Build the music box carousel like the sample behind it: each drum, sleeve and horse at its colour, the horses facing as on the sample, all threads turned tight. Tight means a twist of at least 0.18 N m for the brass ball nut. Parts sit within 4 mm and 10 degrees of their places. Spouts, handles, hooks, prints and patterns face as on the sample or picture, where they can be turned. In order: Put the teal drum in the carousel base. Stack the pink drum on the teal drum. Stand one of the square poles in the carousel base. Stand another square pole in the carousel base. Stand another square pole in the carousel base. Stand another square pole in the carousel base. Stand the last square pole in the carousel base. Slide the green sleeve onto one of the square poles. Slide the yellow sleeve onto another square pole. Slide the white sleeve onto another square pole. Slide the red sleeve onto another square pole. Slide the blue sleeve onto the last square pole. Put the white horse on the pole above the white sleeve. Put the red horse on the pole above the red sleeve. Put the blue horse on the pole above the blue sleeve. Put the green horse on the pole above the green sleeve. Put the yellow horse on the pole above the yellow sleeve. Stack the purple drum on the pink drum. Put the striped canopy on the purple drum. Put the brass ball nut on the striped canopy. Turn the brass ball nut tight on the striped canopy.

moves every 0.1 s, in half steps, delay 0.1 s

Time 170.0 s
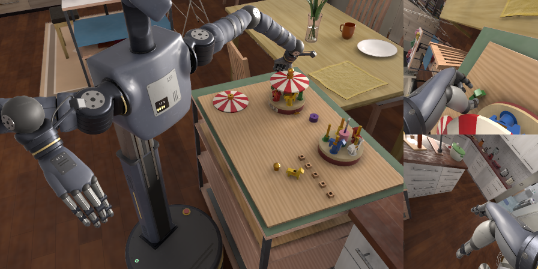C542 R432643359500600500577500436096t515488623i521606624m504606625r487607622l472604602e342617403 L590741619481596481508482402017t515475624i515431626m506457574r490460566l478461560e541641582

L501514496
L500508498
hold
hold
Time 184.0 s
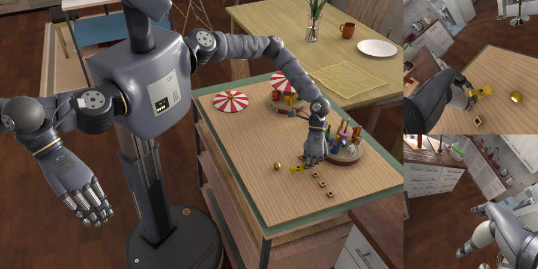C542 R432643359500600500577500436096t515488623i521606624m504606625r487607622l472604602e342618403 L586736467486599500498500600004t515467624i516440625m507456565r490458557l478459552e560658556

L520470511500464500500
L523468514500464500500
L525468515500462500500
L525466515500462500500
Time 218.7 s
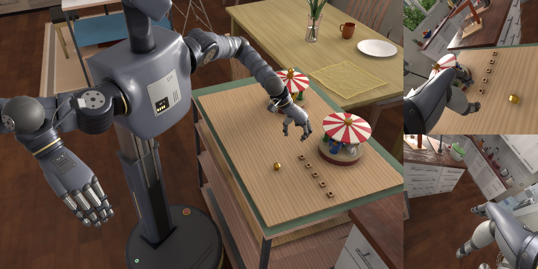C542 R432643359500600500577500436096t515488623i521606624m504606625r487607622l472604602e342618403 L575728490499600498408500539048t516485625i524422626m506422626r490460566l479461560e529680577

L443560449502498499500
L453554455
L468542469502498500500
L484530482
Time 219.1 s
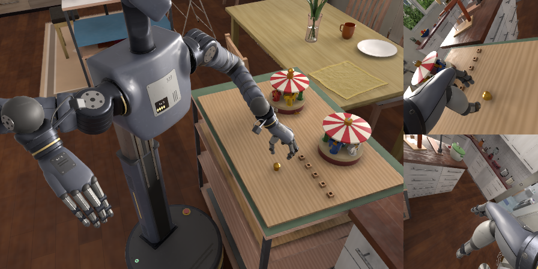C542 R432643359500600500577500436096t515488623i521606624m504606625r487607622l472604602e342618403 L564740480500600500407500538048t516485625i524422626m506422626r490460566l479461560e523694568

L494516492
hold
hold
hold
hold
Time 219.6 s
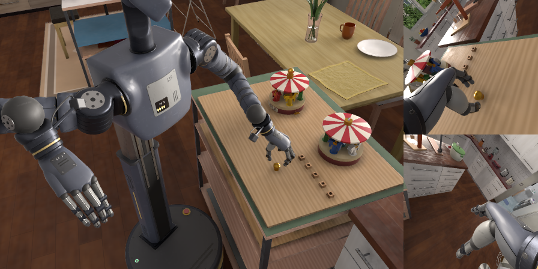C542 R432643359500600500577500436096t515488623i521606624m504606625r487607622l472604602e342618403 L562743478500600500407500537048t516485625i524422626m506422626r490460566l479461560e522696567

L500508500500500498500t499494500i500506500m501505500
L500518502
L500524502t500495500i500507500m500505500
L500526500t500495500i500507500m500506500
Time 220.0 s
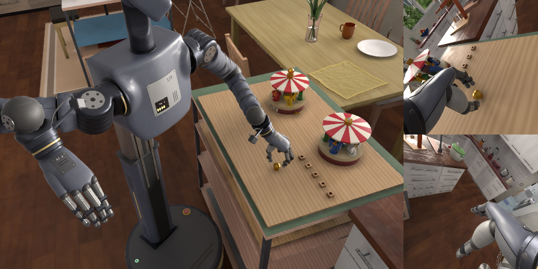C542 R432643359500600500577500436096t515488623i521606624m504606625r487607622l472604602e342618403 L562746478501600500407500537037t515479625i524428626m507427626r490460566l479461560e520697567

L500524500t500495500i500507500m500506500
L500516500t500494500i500507500m500506500
L500510500t500494500i500507500m500506500
Lt500494499i500507499m500506499
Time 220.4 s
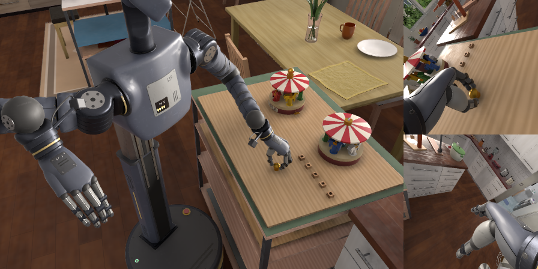C542 R432643359500600500577500436096t515488623i521606624m504606625r487607622l472604602e342618403 L562750478501600500407500537023t515474625i524436626m506434626r490460566l479461560e519698566

L500502500t500499499i499502499m500506499
Lt501493498i499505498m500502499
Lt501486496i498507498m500504498r500500497l500500498
Lt502479494i498510497m499506497
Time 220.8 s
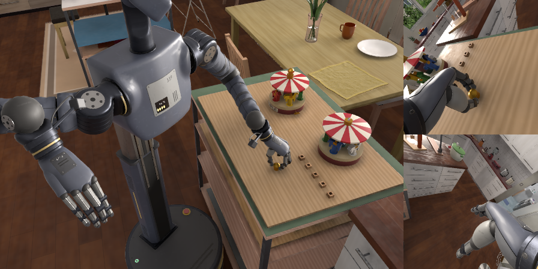C542 R432643359500600500577500436096t515488623i521606624m504606625r487607622l472604602e342618403 L562750478501600500407500537021t515473624i524438626m507437625r490460565l479461559e519698566

L500498500m499507497r500500497l501500497
L500486500r500500497
L502470500r500500497l501500498
L514446503r500500497l500500498e527480507
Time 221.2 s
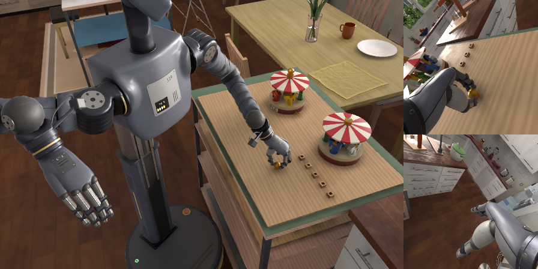C542 R432643359500600500577500436096t515488623i521606624m504606625r487607622l472604602e342618403 L562748478500600500407500537020t515472624i524438626m506437625r490460562l479461556e519698566

L527426509e539468510
L544418515r500500497l500500498e545460511
L559418519e547454512
L571424522r500499498l500499498e547450512
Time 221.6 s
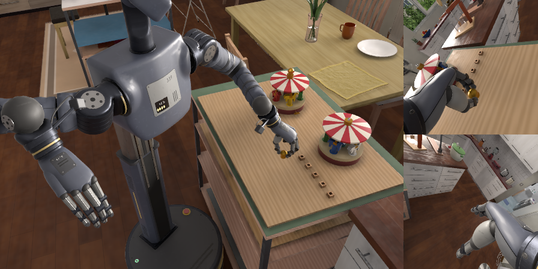C542 R432643359500600500577500436096t515488623i521606624m504606625r487607622l472604602e342618403 L570733481501600500407501537020t515472624i524438626m506437625r490460559l479461554e526692569

L576432525
L582440527
L586444528r499499499l500499499
L588448528
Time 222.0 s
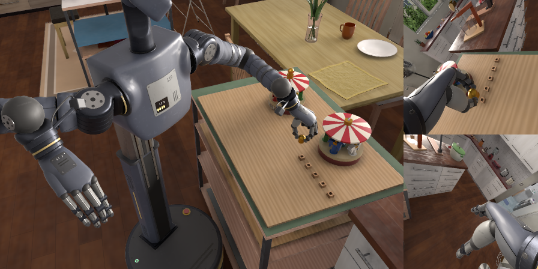C542 R432643359500600500577500436096t515488623i521606624m504606625r487607622l472604602e342618403 L587718486500600500407500537020t515472624i524438626m506437625r490459557l479460552e536681571

L590452529
L591456531r500498499l500499499
L593460531
L593464531
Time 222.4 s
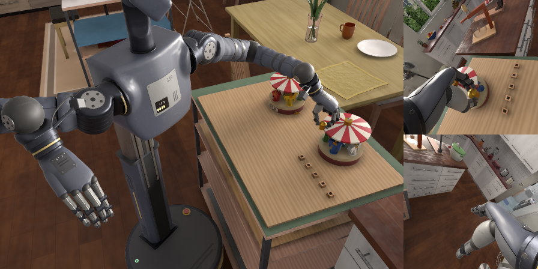C542 R432643359500600500577500436096t515488623i521606624m504606625r487607622l472604602e342618403 L609707494500600500407500537020t515472624i524438626m506437625r490457556l478458551e544672570

L592468529
L586476528
L575486523
L551498517
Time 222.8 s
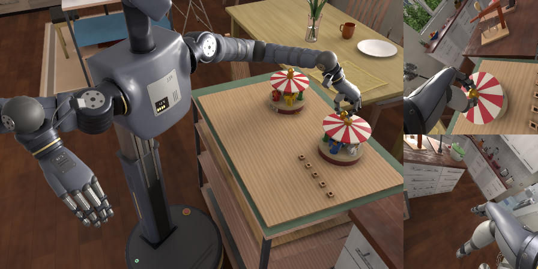C542 R432643359500600500577500436096t515488623i521606624m504606625r487607622l472604602e342618403 L626702499500600500407500537020t515472624i524438626m506437625r490457556l478458551e548670566

L529504509
L511504505
hold
L498500500
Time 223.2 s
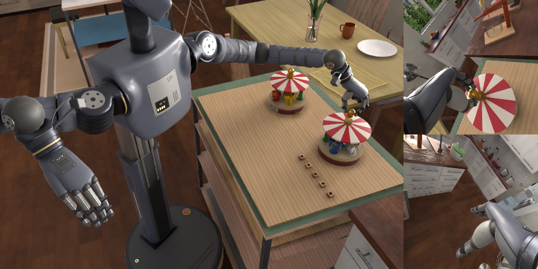C542 R432643359500600500577500436096t515488623i521606624m504606625r487607622l472604602e342618403 L632703501500600500407500537020t515472624i524438626m506437625r490457556l478458551e551671562

hold
hold
L500504500
L498506500498500500500
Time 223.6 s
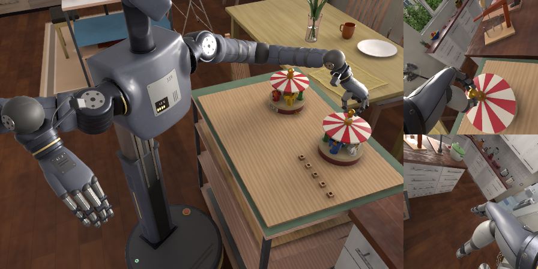C542 R432643359500600500577500436096t515488623i521606624m504606625r487607622l472604602e342618403 L632703501501600500407500537020t515472624i524438626m506437625r490457556l478458551e551671562

L498508500
L500506500
L500508500t501482495
L500508500
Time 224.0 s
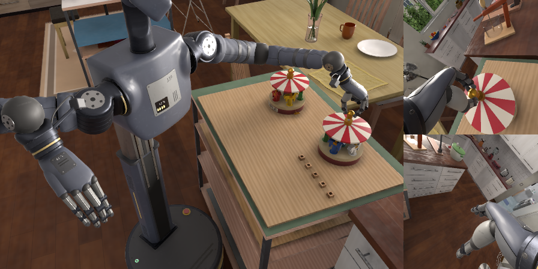C542 R432643359500600500577500436096t515488623i521606624m504606625r487607622l472604602e342618403 L632705501501600499407501537020t514472624i524438626m506437625r490457556l478458551e550672562

L500508500
L500508500
hold
hold
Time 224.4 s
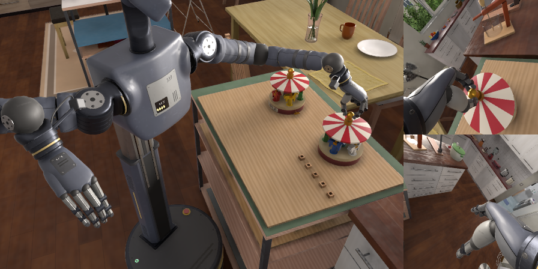C542 R432643359500600500577500436096t515488623i521606624m504606625r487607622l472604602e342618403 L632706501501600499407501537020t514472624i524438626m506437625r490457556l478458551e550672562

hold
L500502500502510500500
L500502500502522500500t502483495
L500504500502540500500t501484496m500506498
L500502502502558500500t501485496i499509497
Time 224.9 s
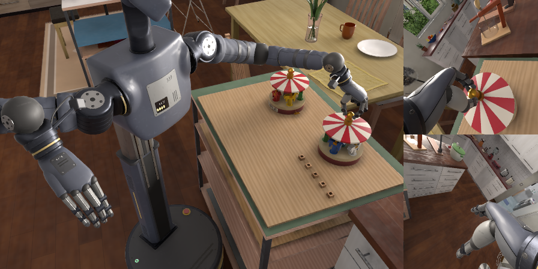C542 R432643359500600500577500436096t515488623i521606624m504606625r487607622l472604602e342618403 L632706501501600500412501548020t514472624i524438626m506437625r490457556l478458551e550671563

L501504502500574502500
L501504502500584502500
L501502502500590500500i498508498
L501504502500594500500t501486497
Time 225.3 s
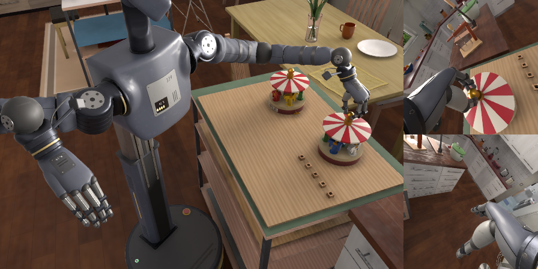C542 R432643359500600500577500436096t515488623i521606624m504606625r487607622l472604602e342618403 L632706501500600500444500583020t515472624i525438626m506436625r490457556l478458551e553670560

L502504500500594500500
L502504500500590500500
L502502500500560500500
L502502500500524500500
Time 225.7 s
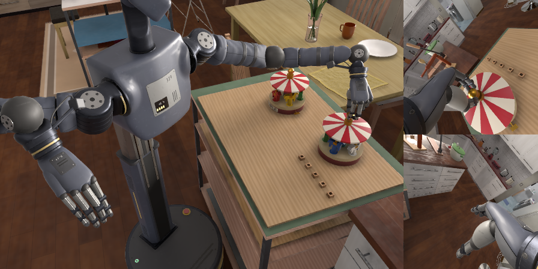C542 R432643359500600500577500436096t515488623i521606624m504606625r487607622l472604602e342618403 L632706501501600500510500600020t515472625i524438626m506437625r490457556l478458551e563666543

hold
hold
L502502500502492500500t499489497i499507498m500504499
L502504500502482500500t500496499i500503499m500502499
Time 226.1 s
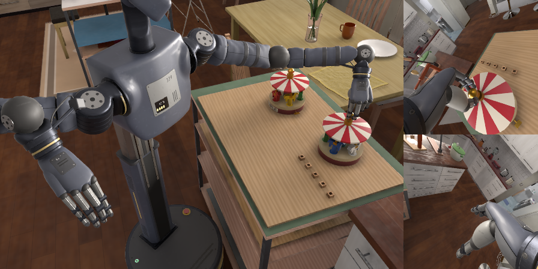C542 R432643359500600500577500436096t515488623i521606624m504606625r487607622l472604602e342618403 L632706501501600500519500598020t516472625i524438626m506437625r490457556l478458551e564665540

L502502500500464500500t500501500i500499500m500499500
L502500500500448500500t501502500i500498500m500498500
L502500500500438500500t501503500i499496500m500497500
L502498500498436500500t501503500i499496500m500496500
